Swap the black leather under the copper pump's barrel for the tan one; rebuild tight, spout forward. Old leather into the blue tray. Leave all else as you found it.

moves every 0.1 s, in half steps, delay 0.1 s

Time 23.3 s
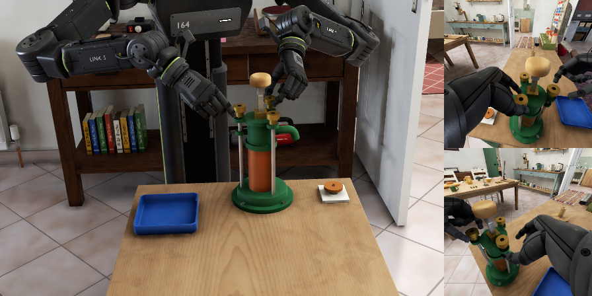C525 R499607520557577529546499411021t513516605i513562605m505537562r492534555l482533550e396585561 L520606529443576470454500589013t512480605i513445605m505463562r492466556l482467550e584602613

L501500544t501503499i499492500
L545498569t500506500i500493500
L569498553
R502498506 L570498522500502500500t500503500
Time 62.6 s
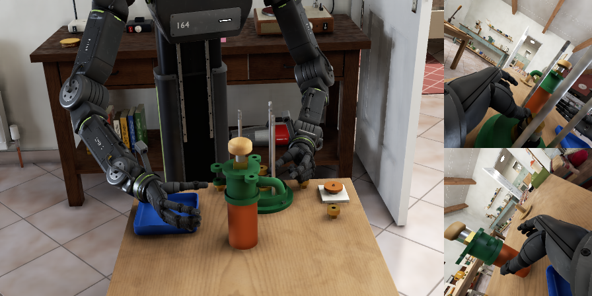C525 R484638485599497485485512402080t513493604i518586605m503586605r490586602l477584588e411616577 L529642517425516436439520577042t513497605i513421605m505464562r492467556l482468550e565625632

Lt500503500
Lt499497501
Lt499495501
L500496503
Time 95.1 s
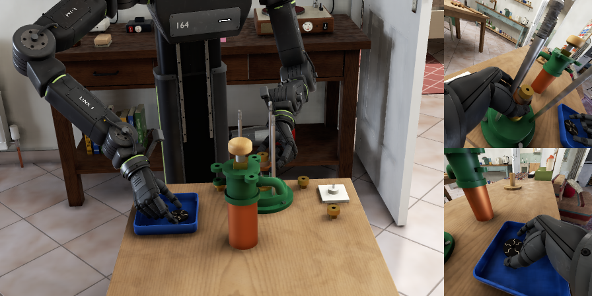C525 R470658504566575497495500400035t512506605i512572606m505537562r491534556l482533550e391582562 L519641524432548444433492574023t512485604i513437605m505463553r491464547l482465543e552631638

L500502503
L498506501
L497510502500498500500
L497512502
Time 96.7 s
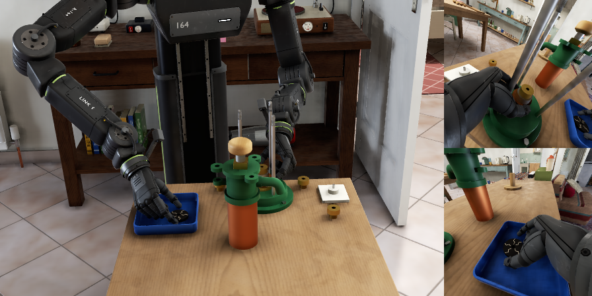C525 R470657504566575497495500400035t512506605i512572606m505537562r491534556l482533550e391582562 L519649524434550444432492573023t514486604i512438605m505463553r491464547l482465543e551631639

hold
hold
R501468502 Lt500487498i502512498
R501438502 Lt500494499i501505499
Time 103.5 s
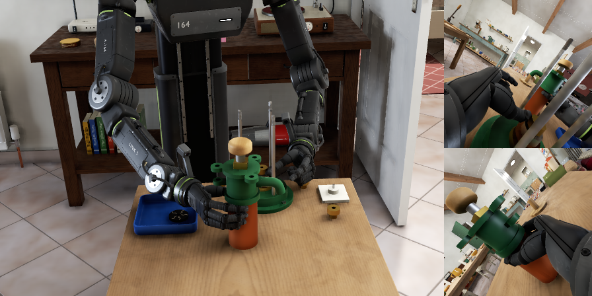C525 R506639482599500486486500401049t513509606i517571608m503571605r489572602l477573592e430615571 L525643512425515436439520577039t511494605i512421605m505463562r491466556l482467550e556627629

L492504466t502508499
L535494503t501508499
L571488543t500503500
L564486567t500499500
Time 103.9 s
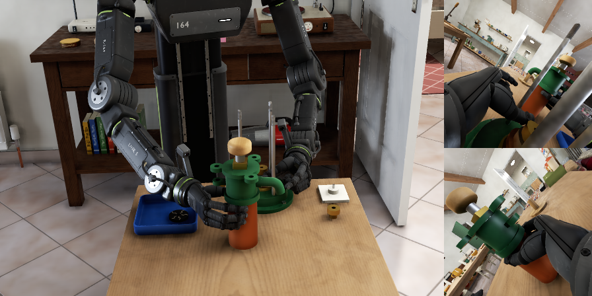C525 R506639482599500486486500401049t513509606i517571608m503571605r489572602l477573592e431615571 L526643509425516436439521577047t513502604i512421605m505463562r491466556l482467550e556626625

L525490562
L480496530
L451500489
L441506460
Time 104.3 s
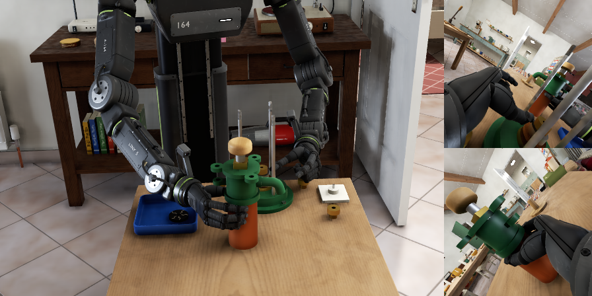C525 R506639482599500486486500401049t513509606i517571607m503571605r489572602l477573592e431615571 L530642517425516436439520577045t513500604i512421605m505463562r491466556l482467550e562627634

L436512443t500502500
L457510447t501507500
L492502466
L537494502t501508499
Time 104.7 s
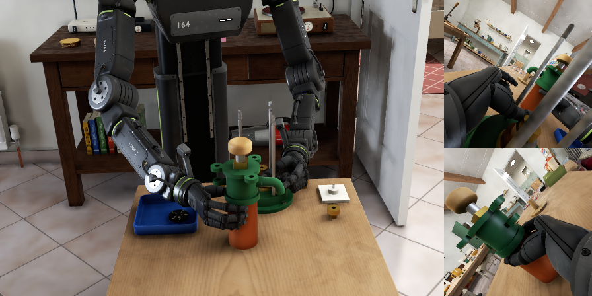C525 R506639482599500486486500401049t513509606i517571608m503571605r489572602l477573592e430615571 L522644508424516436439520577043t513497605i512421605m505463562r491466556l482467550e555627626

L573488545t500503499
L564488567t500499500
L525490562
L479496529
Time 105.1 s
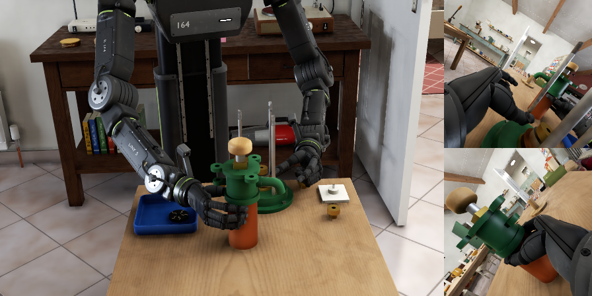C525 R506639482599500486486500401049t513509606i517571607m503571605r489572602l477573592e430615571 L532642516425516436439520576046t513501604i512421605m505463562r491466556l482467550e563626633

L450500491
L441506460
L436510443
L457510447t502507499
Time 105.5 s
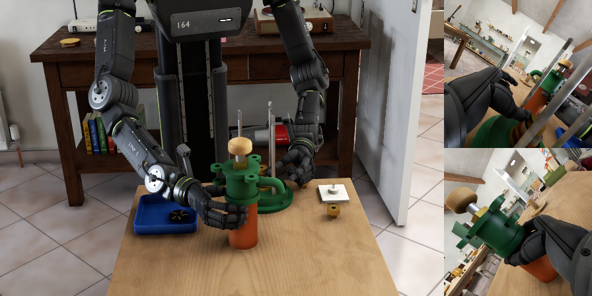C525 R506639482599500486486500401049t513509606i517571608m503571605r489572602l477573592e431615571 L526643513425516436439520577040t511494605i512421605m505463562r491466556l482467550e559627632

L492504466t502508499
Rt502541489r501494499l500499500 L537494502t501508499
L573486545t500503500
L572486561t499500500e559500560
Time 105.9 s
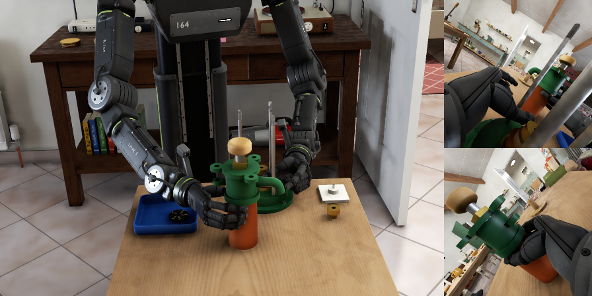C525 R506639482599500486486500401049t513509606i517571608m503571605r490572602l477572592e431615571 L526643508425516436439521577047t513502604i512421605m505463562r491466556l482467550e556626625

L548490549t499498500e540500545
Lt500498500e517500519
hold
hold
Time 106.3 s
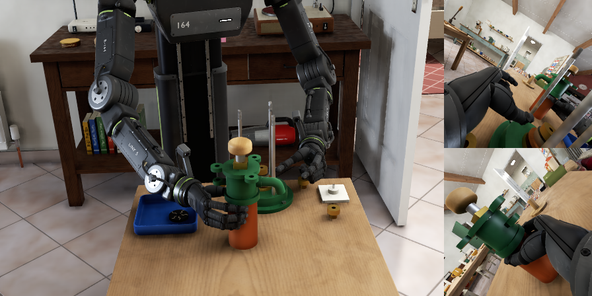C525 R506639482599500486486500401049t513509606i517571608m503571605r490572602l477572592e430615571 L533642516425516436439520577045t513500604i512421605m505463562r491466556l482467550e564626633

hold
L485500509
L468500514
L450500498
L441502472
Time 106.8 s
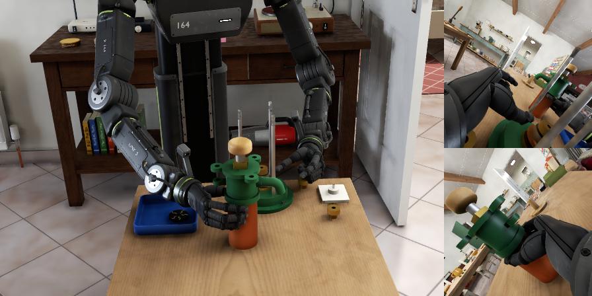C525 R506639482599500486486500401049t513509606i517571607m503571605r490572602l477572592e430615571 L532642517425516436439520577045t513500604i512421605m505463562r491466556l482467550e562627634

L441508450
L442512441
L476506456t502507500
L513498480t501508499
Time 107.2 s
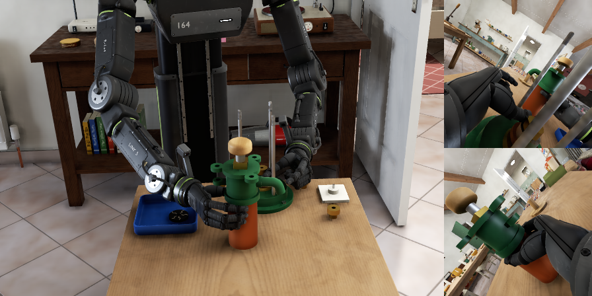C525 R506639482599500486486500401049t513509606i517571607m503571605r490572602l477572592e430615571 L523644509424516436439520577041t512496605i512421605m505463562r491466556l482467550e554627625

L557490524
L576486560t500501500
L547488567t500499500
L503492550
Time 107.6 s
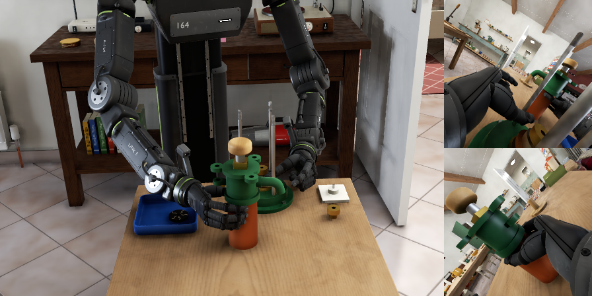C525 R506639482599500486486500401049t513509606i517571608m503571605r490572602l477572592e430615571 L529643511425516436439520577047t513502604i512421605m505463562r491466556l482467550e560626628

L462498509
L444502473
L441508450
L443512443t501504500
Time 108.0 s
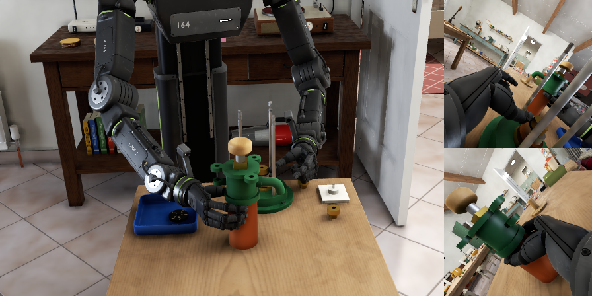C525 R506639482599500486486500401049t513509606i517571607m503571605r490572602l477572592e430615571 L528642515425516436439520576041t512496604i512421605m505463562r491466556l482467550e559628633

L474506457t501507500
L513500480t501508499
L556490523
L575486558t500501500
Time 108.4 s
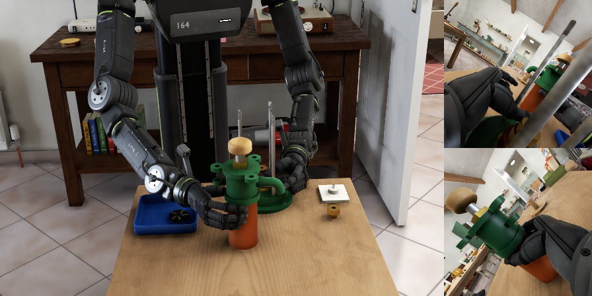C525 R506639482599500486486500401049t513509606i517571608m503571605r490572602l477572592e430615571 L523644508425516436439521577046t513500605i512421605m505463562r491466556l482467550e555626624

L547488567t500499500
L503492550t500498500
L462498509
L444502473t500499500
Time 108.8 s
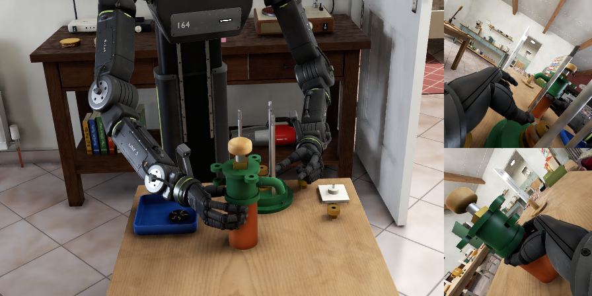C525 R506639482599500486486500401049t513509606i517571607m503571605r490572602l477572592e430615571 L531642517425516436439520577046t513501604i512421605m505463562r491466556l482467550e561627634

L439508451
L443512443t501504500
L474506457t502507500
L513500480t501509499
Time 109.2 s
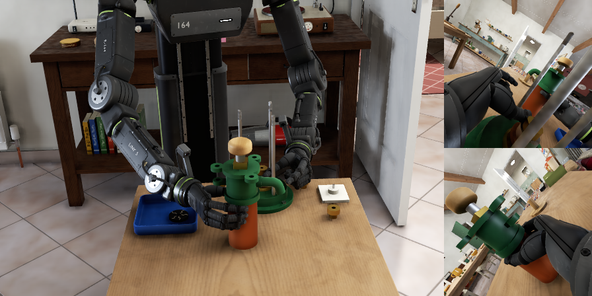C525 R506639482599500486486500401049t513509606i517571607m503571605r490572602l477572592e430615571 L524643510425515436439520577039t512494605i512421605m505463562r491466556l482467550e556627627

L556490523
L576486560t500501500
L547488567t500498500
L502492549
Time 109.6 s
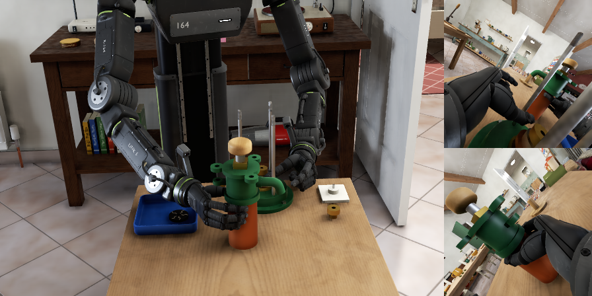C525 R506639482599500486486500401049t513509606i517571607m503571605r490572602l477572592e430615571 L531642513425516436439520576047t513502604i512421605m505463562r491466556l482467550e562626632

L462498509
L444502473
L441510450
L443512443
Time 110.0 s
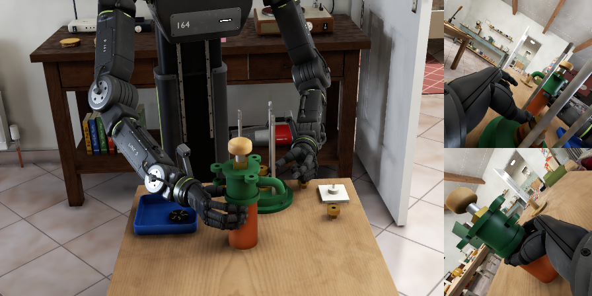C525 R506639482599500486486500401049t513509606i517571607m503571605r490572602l477572592e430615571 L527642514425516436439520577040t511494604i512421605m505463562r491466556l482467550e557628630

L474506457t501507500
L513498480t501509499
L556490523
L580486557t500501500
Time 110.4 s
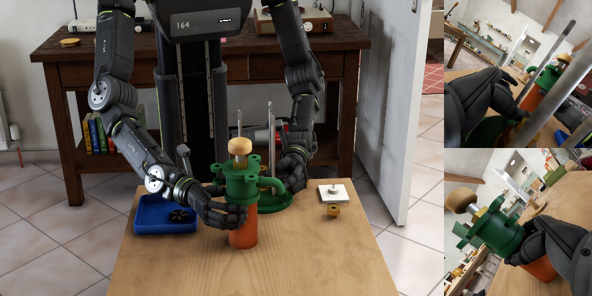C525 R506639482599500486486500401049t513509606i517571607m503571605r490572602l477572592e430615571 L524644508425516436439521577046t513501604i512421605m505463562r491466556l482467550e557626625

L562490558t500498500
L534492537
hold
hold
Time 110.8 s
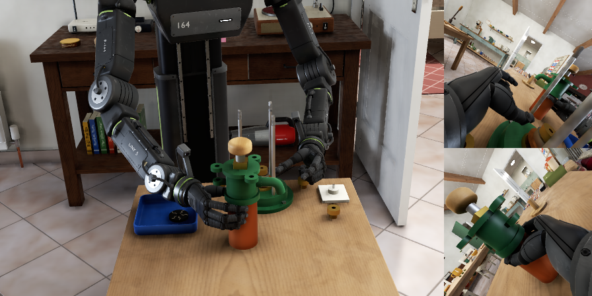C525 R506639482599500486486500401049t513509606i517571607m503571605r490572602l477572592e430615571 L533642515425516436439520576046t513500604i512421605m505463562r491466556l482467550e564626632

hold
L483498511
L467498516
L449500499
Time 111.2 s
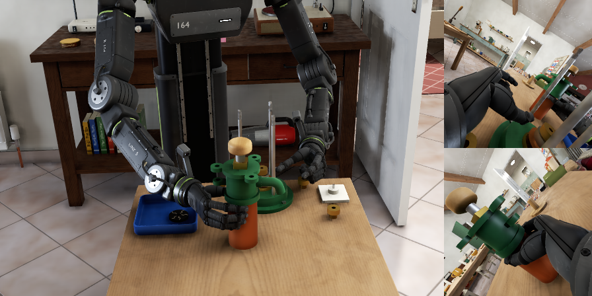C525 R506639482599500486486500401049t513509606i517571607m503571605r490572602l477572592e430615571 L533642516425516436439520577045t513500604i512421605m505463562r491466556l482467550e564626633

L441502472500500500500
L440508448
Rt502541489r499495500l501499500 L442512441t501505500
L476506456t502508500
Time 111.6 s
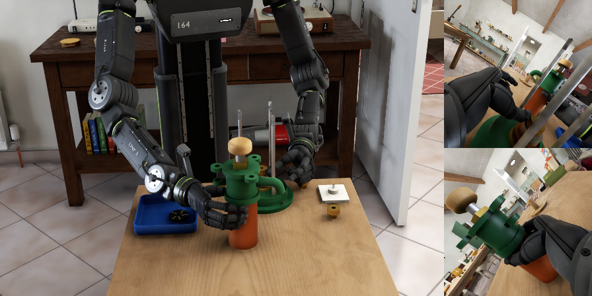C525 R506639482599500486486500401049t513509606i517571607m503571605r490572602l477572592e430615571 L526643513425516436439520577039t511494604i512421605m505463562r491466556l482467550e558628630

L513498480t501509499e500492477
L558488523t501506499
L575486558t500501500
L547490567t500499500
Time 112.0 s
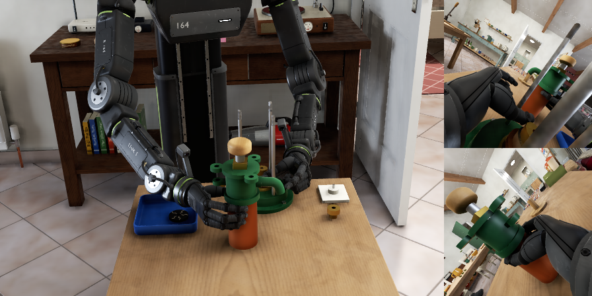C525 R506639482599500486486500401049t513509606i517571607m503571605r489572602l478572592e430615571 L525643508425516436439520577047t513502604i512421605m505463562r491466556l482467550e557626625

L501494550t499498500
L462498509
L443502476t500499500
L441508450
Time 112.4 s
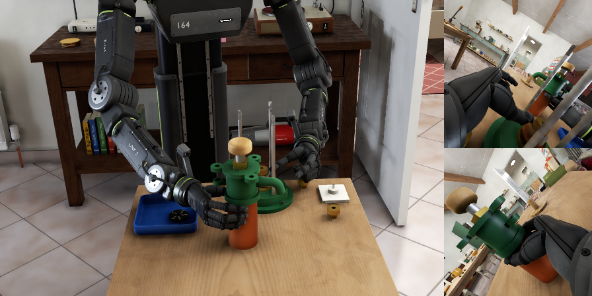C525 R506639482599500486486500401049t513509606i517571607m503571605r489572602l478572592e430615571 L529642517425516436439520577046t512500604i512421605m505463562r491466556l482467550e560628634

L443512443
L473506455t502508500
L513498480t502509499
Rr501494500l499500500 L556490523t501507499
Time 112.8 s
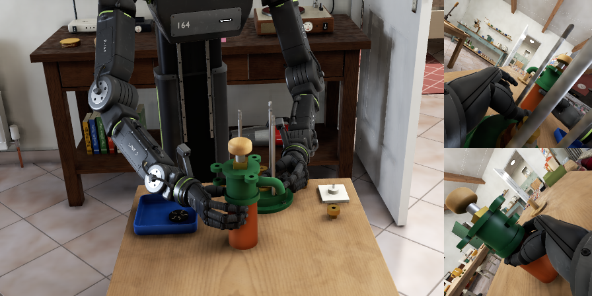C525 R506639482599500486486500401049t513509606i517571607m503571605r489572602l478572592e430615571 L522644508424516436439520577042t512497605i512421605m505463562r491466556l482467550e554627625

L575486558t500501500
L547490567t499499500
L503492550t499498500
L460498513t500498500
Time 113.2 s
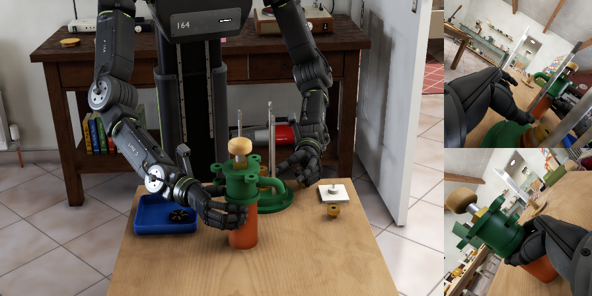C525 R506639482599500486486500401049t513509606i517571607m503571605r490572602l477573592e430615571 L532642514425516436439520577047t513502604i512421605m505463562r491466556l482467550e562627632

L437502480
L433508456
L436512446t502506500
L472508454t503512500
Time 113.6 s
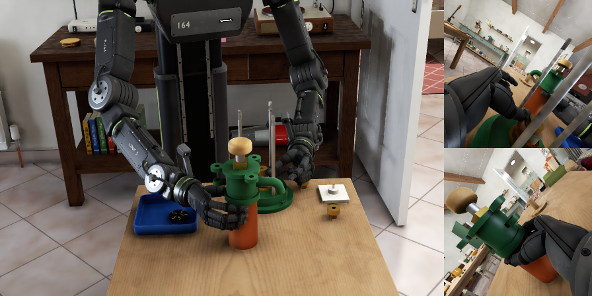C525 R506639482599500486486500401049t513509606i517571607m503571605r490572602l477573592e430615571 L526643514425516436439520577036t510491605i512421605m505463562r491466556l482467550e557628631

L513500475t503515499
L558490516t503513498
L579486553t501505499
L549488566t499498500
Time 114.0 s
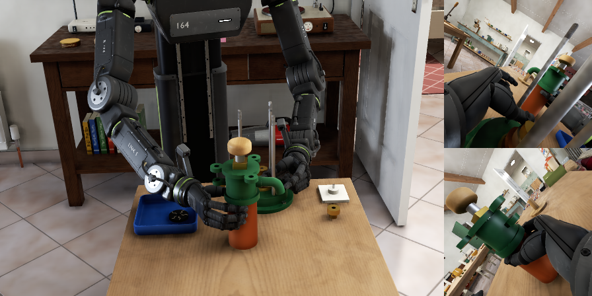C525 R506639482599500486486500401049t513509606i517571607m503571605r490572602l477573592e430615571 L527643510425516436439520577049t514504604i512421605m505463562r491466556l482467550e560626628

L503492550
L460498513t499496501
L439502479
L431508457
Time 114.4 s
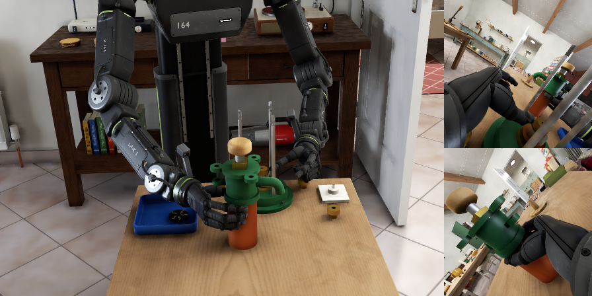C525 R506639482599500486486500401049t513509606i517571607m503571605r490572602l477573592e430615571 L530642517425516436439520577046t513501604i512421605m505463562r491466556l482467550e561628634

L433512446
L472508454t503511499
L513500475t504514498
L558490516t504513498
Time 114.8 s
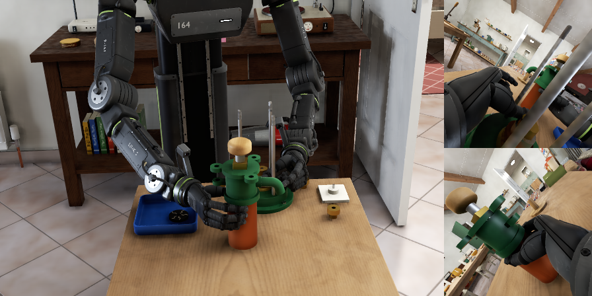C525 R506639482599500486486500401049t513509606i517571607m503571605r490572602l477573592e430615571 L522644509424516437440520577038t511493605i512421605m505463562r491466556l482467550e554627626

L580486552t502506499
L564488557t500499500
Lt499496501
L510496513
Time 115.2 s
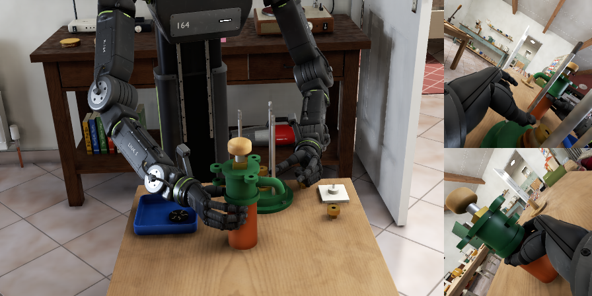C525 R506639482599500486486500401049t513509606i517571607m503571605r490572602l477573592e430615571 L532642514425516436439520577049t514504604i512421605m505463562r491466556l482467550e562626631

hold
Lt499499500
hold
L491498507
L477498516
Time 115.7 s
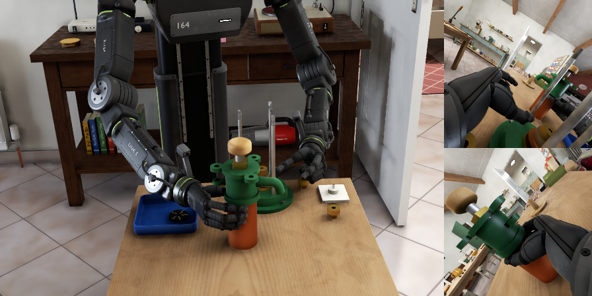C525 R506639482599500486486500401049t513509606i517571607m503571605r490572602l477573592e430615571 L533642515425516436439520577045t513500605i512421605m505463562r491466556l482467550e564626633

L459500509
L444500490
L436506466
L428512449
